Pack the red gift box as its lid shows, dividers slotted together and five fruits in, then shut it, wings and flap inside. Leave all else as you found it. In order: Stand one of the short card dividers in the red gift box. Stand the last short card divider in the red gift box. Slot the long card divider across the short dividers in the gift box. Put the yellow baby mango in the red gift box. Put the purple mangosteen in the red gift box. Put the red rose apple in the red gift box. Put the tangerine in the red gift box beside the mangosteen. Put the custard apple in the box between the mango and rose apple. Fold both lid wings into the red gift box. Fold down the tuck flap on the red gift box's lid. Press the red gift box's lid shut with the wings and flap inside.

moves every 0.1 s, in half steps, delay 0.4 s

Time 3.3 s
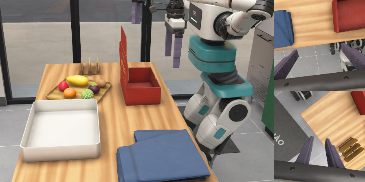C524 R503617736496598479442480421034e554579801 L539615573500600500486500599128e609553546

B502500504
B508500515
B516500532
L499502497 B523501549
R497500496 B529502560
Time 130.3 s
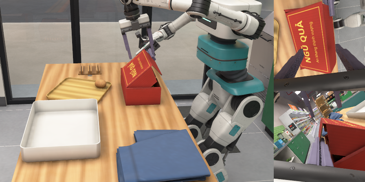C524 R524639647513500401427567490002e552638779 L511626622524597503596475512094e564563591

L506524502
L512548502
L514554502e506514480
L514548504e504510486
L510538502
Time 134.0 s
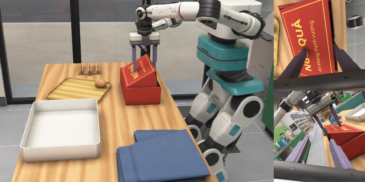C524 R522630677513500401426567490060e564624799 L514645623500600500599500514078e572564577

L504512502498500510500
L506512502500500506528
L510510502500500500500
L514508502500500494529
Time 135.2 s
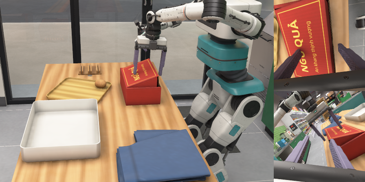C524 R522630677513500401426567490060e564624799 L518650623491600499599509514109e575563573

L506520500
L506518500
L504516500
L504516500
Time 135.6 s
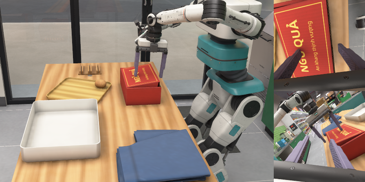C524 R522630677513500401426567490060e564624799 L519653624491600499599509514108e575564573

hold
hold
R498500500500500500517 L504482498e502488504
R498500500500500500534 L506452496502500494503e512476500
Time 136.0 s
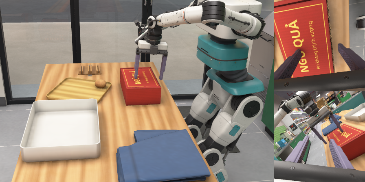C524 R522630677513500401426567490060e564624799 L519655624491600499599509514108e575566572

L510436482e524476488
R502500500500500500540 L518438464500500498509e538478474
R502500500500500500534 L527442446e552480463
R500500500500500500530 L533442436500500500506e561484457
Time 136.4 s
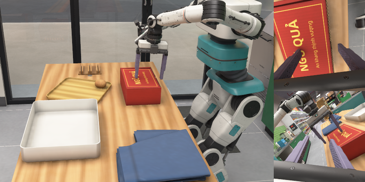C524 R522630677513500401426567490060e564624799 L520651623492600499599508514108e576563572

L537444430e565488457
L537444428500500498505e566492461
L537444428e564496465
L533448434e558498471
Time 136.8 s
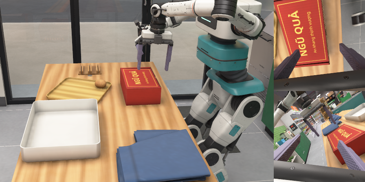C524 R522630677513500401426567490128e564624799 L525637612493600500599507514123e587559565

L522468460
hold
L498500500498500500500
hold
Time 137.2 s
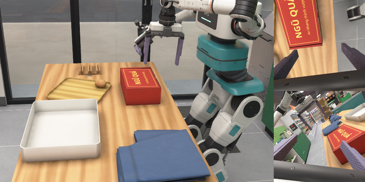C524 R522630677513500401426567490128e564624799 L532626599493600500599507514128e598558558

hold
hold
hold
R502500500
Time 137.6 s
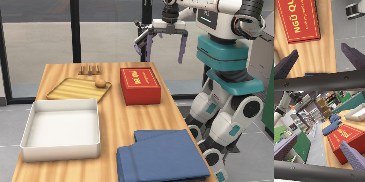C524 R522630677513500401426567490128e564624799 L534624595493600499599507514128e602558556

hold
hold
hold
hold
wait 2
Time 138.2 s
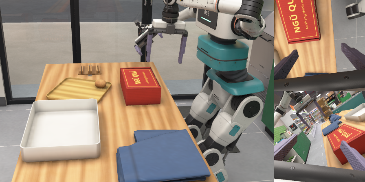C524 R522630677513500401426567490128e564624799 L534624595493600499599507514128e602558556

hold
hold
hold
hold
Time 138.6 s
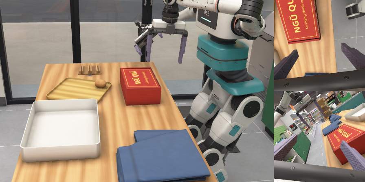C524 R522630677513500401426567490128e564624799 L534624595493600499599507514128e602558556

hold
hold
hold
hold
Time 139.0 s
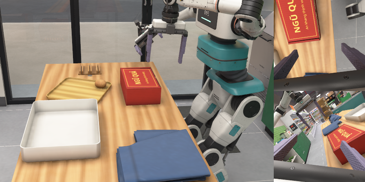C524 R522630677513500401426567490128e564624799 L534624595493600499599507514128e602558556

done
